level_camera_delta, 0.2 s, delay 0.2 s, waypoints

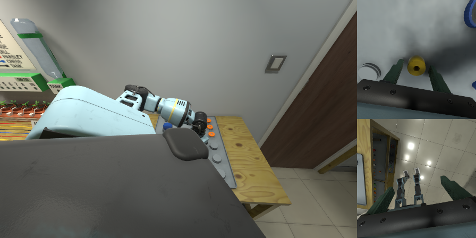R 293 260 -139, 0 100 0, 41 0 -91, 110. L 101 573 431, 0 100 0, -64 -1 77, 60. Base. Head 66 39. Camera 608, 0 63 77, 100 0 0

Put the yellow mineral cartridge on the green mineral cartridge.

R500499500500500500500 L500510500499499500500 B500500500
